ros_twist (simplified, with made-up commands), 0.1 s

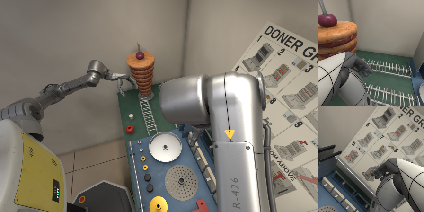R 620 -170 511, 0 0 -100, 100 0 0, 104, tips 9 -10 133, 25 112 135, 7 113 135, -11 113 131. L 539 390 253, 15 -51 -85, -94 -35 4, 77, tips 11 -4 134, 25 -98 136, 7 -98 136, -12 -98 131. Base. Camera 400 -319 899, 28 60 -75, 88 -46 -4

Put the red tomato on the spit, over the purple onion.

right_twist: {linear: {x: 0.000, y: 0.000, z: 0.000}, angular: {x: 0.00, y: 0.00, z: 0.00}}
right_gripper: {position: 0.104}
right_thumb: {thumb_x: 0.000, thumb_y: 0.000, thumb_z: 0.000}
right_index: {index_x: 0.000, index_y: 0.000, index_z: 0.000}
right_middle: {middle_x: 0.000, middle_y: 0.000, middle_z: 0.000}
right_ring: {ring_x: 0.000, ring_y: 0.000, ring_z: 0.000}
left_twist: {linear: {x: -0.068, y: -0.090, z: -0.213}, angular: {x: -0.10, y: -0.11, z: -0.49}}
left_gripper: {position: 0.077}
left_thumb: {thumb_x: 0.000, thumb_y: 0.000, thumb_z: 0.000}
left_index: {index_x: 0.000, index_y: 0.000, index_z: 0.000}
left_middle: {middle_x: 0.000, middle_y: 0.000, middle_z: 0.000}
left_ring: {ring_x: 0.000, ring_y: 0.000, ring_z: 0.000}
cmd_vel: {linear: {x: 0.000, y: 0.000}, angular: {z: 0.00}}
